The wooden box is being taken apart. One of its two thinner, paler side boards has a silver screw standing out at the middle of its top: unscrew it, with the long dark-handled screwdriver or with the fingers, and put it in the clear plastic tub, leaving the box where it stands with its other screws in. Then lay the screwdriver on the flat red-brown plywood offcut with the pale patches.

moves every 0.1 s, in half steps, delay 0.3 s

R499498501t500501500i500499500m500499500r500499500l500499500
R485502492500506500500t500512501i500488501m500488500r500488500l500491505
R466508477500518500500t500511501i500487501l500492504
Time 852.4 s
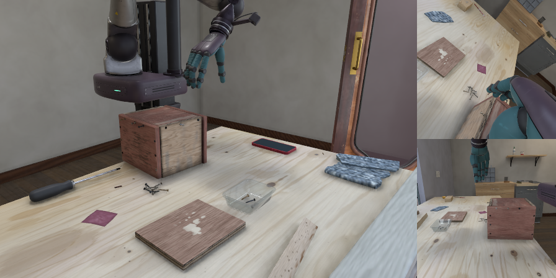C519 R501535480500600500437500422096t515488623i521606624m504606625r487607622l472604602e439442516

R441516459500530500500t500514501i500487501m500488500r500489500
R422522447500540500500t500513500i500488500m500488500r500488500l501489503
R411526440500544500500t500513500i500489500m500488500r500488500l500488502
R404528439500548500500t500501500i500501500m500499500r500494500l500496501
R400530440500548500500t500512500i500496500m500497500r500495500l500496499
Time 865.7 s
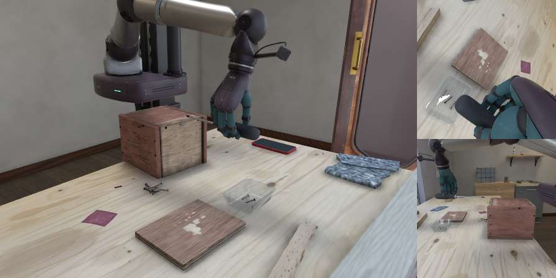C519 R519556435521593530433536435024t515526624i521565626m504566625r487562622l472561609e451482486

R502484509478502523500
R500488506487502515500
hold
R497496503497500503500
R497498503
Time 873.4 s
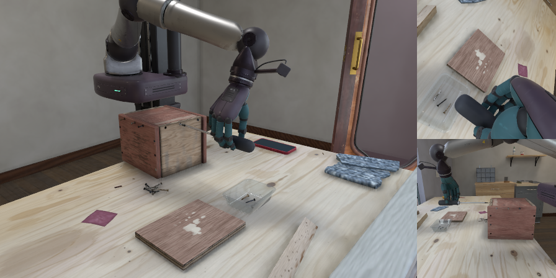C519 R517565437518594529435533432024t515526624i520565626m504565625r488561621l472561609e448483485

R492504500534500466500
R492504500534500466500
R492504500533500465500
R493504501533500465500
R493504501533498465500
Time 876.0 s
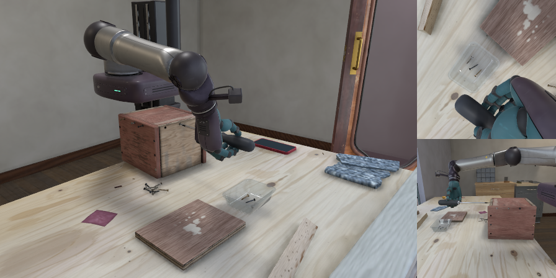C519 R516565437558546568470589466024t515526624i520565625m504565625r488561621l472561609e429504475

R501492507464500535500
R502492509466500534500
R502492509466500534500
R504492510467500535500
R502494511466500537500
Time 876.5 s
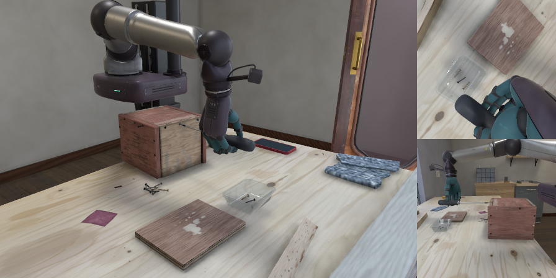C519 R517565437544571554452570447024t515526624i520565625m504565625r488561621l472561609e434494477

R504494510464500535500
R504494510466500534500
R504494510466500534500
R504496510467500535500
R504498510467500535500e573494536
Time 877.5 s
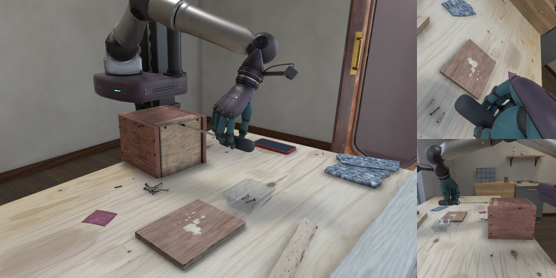C519 R517565438499599510431507428024t515526624i520565625m504565625r488561621l472561609e457482489

R504502510467500535500
R502504509467500535500
R501504510466502537500
R501504510466502537500
R501504510469500534500
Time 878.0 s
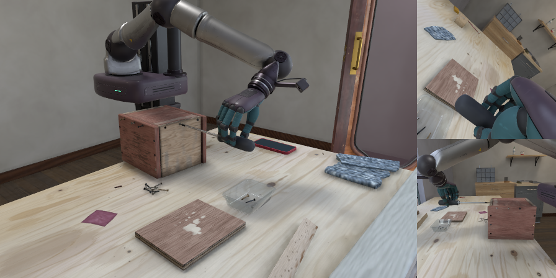C519 R517565438474595485434471430024t515526624i520565625m504565625r488561621l472561609e470486496

R500504508476500524500
hold
hold
hold
hold
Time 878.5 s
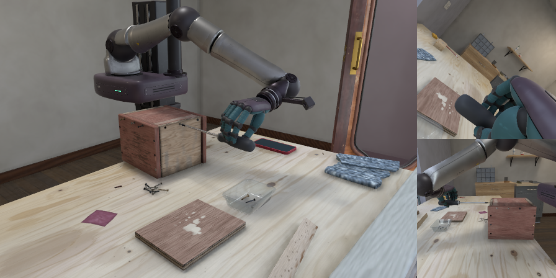C519 R518565438454582465444443440024t515526624i520564625m504565625r488561621l472561609e481496503

R493500501512500489500
R490500498524502478500t499536485i500479493r500495498
R487496495531502469500
R487496495534500466500
R489496497536500465500
R490498498537500464500
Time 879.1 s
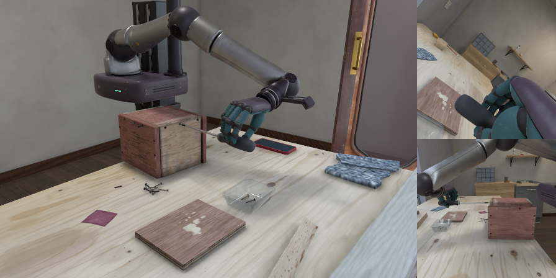C519 R517565438457585469441448438024t515526624i521565626m504565625r488562621l472561609e480494502

R490498498537500464500
R490498498537500464500
R490498498537500464500
R490498498537500464500
R490498498536498465500
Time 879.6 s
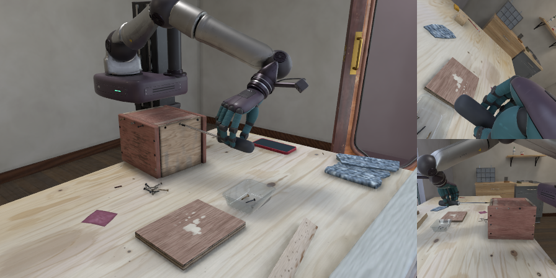C519 R517565438480598491432480430024t515526624i522564626m504565624r487561621l472561609e468486495

R490500498536498465500
R492500497534498463500
R492500497536500462500
R490500498536500462500
R490502498537500464500
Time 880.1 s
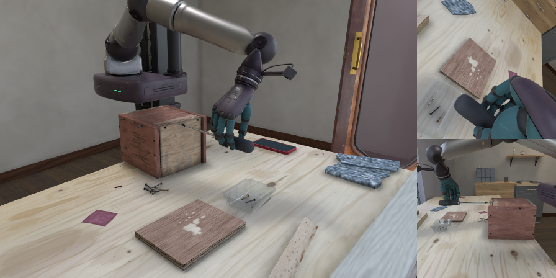C519 R516565437507598518432518429024t515526624i522564626m504565624r487561621l472561609e452483486

R492504500537498464500e449528473
R492502500536498462500
R492502500536500462500
R492502500534500463500
R492504500534500463500
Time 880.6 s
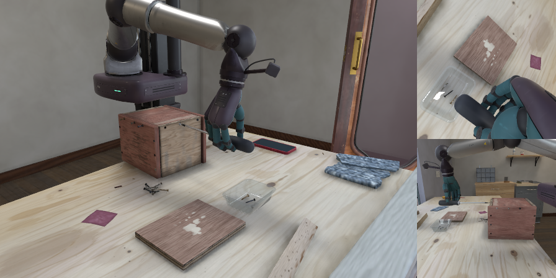C519 R516565437529587540439549437024t515526624i522564626m504565624r487561621l472561609e442486481

R493504501534498463500
R493506501536500462500
R493506501536500462500
R493506501536500462500
R493504501536498462500
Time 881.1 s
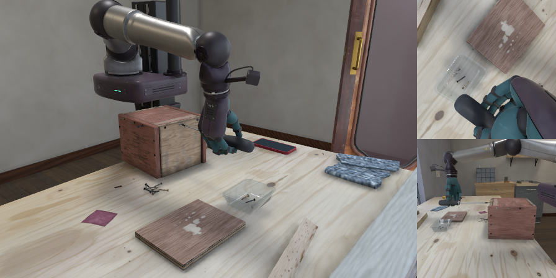C519 R516565437549565558456576453024t515526624i522564626m504565624r487561621l472561609e432495477

R494506503534498463500
R494506503533500465500
R494504503522500474500
hold
R496498504505500493500
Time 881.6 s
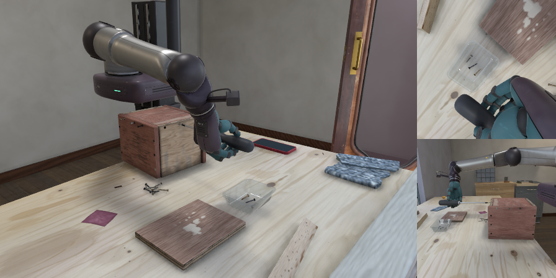C519 R516566437562531572480595477024t515526624i522564626m504565625r487561621l472561609e428511474

hold
hold
R499496501
R501494501
R501492501490500507500
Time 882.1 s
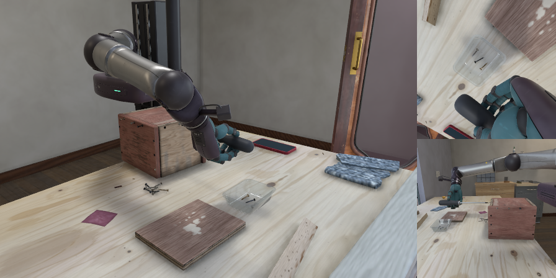C519 R516566437564520574488598484024t515526624i522564626m504565625r487561621l472561609e428515474

R503490503479500519500
R501490504469500528500
R503490506466500534500i499479492m500491497r500496499
R501490504464500535500
R503490506464500535500
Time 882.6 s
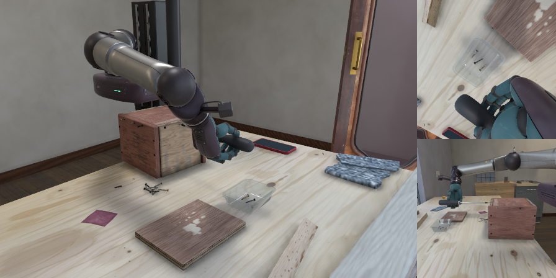C519 R516566437564526573484597480024t515526624i522564626m504565625r487561621l472561609e428512474

R503490506466500534500
R504492507466500534500
R503492506466500534500
R504492507466498534500
R502492509466500534500
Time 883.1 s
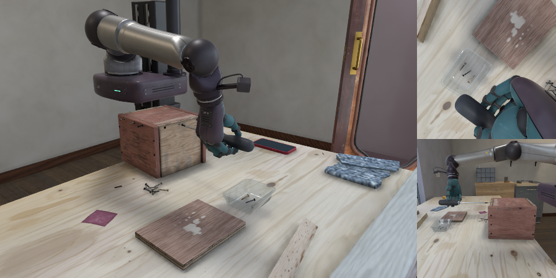C519 R516565437553558562461582458023t514526624i523564626m503565625r487562621l472561609e430499476

R504492510466500534500e554454527
R504494510464500535500
R504494510464500535500
R504494510464500535500
R505494509466500534500
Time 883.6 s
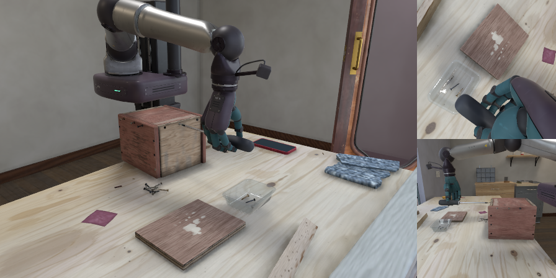C519 R516565437535582545443557441023t515526624i523564626m503565625r487562621l472561609e439488480

R505496509466498534500
R505498509466498534500t500536485m501491497
R504496510466500534500
R505498509466500534500
R505498509466500534500
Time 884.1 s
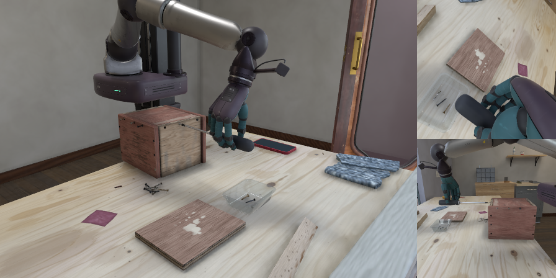C519 R516565438509598520432521429023t515526624i523564626m503565625r487562621l472561609e454482488

R505500509466500537500
R502500509464500535500
R502502509464500535500
R502502509466500534500
R502502509467500535500
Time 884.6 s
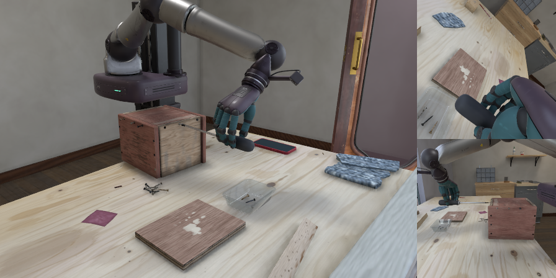C519 R517565438487599498431489428023t515526624i523564626m504565625r487562621l472561609e465484493

R502502509467500535500
R502504509467498532500
R501502507476498524500
Rt501536485i497479491
R496498504496500504500
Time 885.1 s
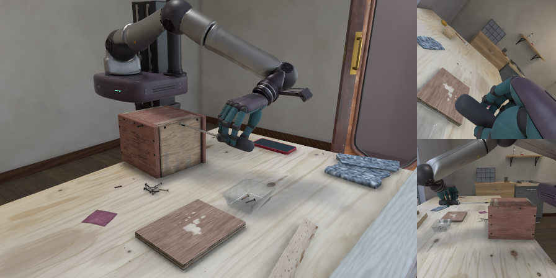C519 R517565438462589475438455436023t515527624i523564626m504565625r487562621l472561609e478492501

R494500503
hold
hold
R493500501511500488500
R490498498522500477500
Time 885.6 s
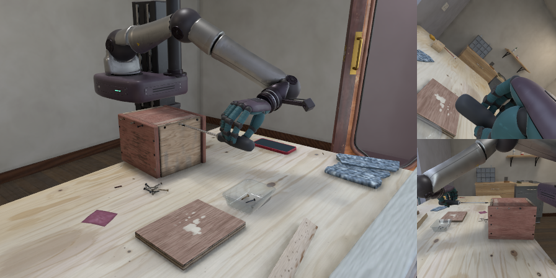C519 R517565438453581465444442441023t515527624i521564626m504565625r487562621l472561609e482497504

R487496495531500469500
R490496495534500466500
R492496497534500463500
R493496498536500462500
R492496497536500462500
R492496497536500462500
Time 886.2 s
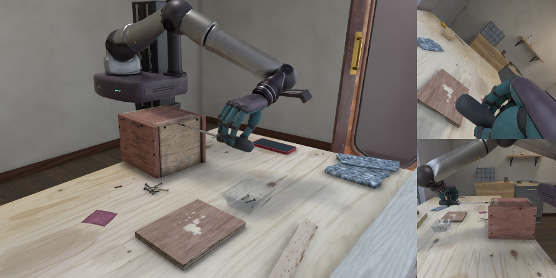C519 R517565438465591477437459434023t515527624i521564625m504565625r487562621l472561609e475490499

R492498497536500462500
R492496497534500463500e438482470
R492498497534500463500
R493498498534500463500
R493498498536500462500
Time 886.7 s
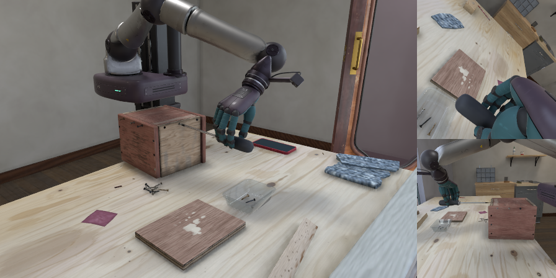C519 R516565438493600504431498428023t515527624i521564625m504565625r487562621l472561609e460483490

R493498498536500462500
R493500498534500461500
R493500498534500461500
R493500498533500462500
R493500498534500463500
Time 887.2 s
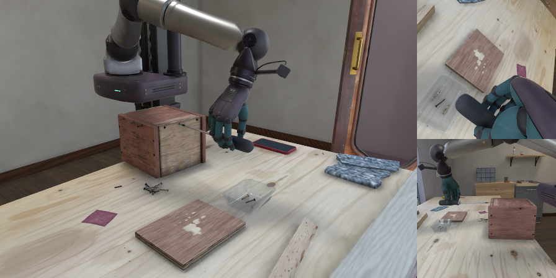C519 R516565437517594529434533432023t515527624i521564625m504565625r487562621l472561609e447483484

R493502498534500463500
R493502501536500462500
R493502501536500462500
R493502501534500461500
R494502500533500462500
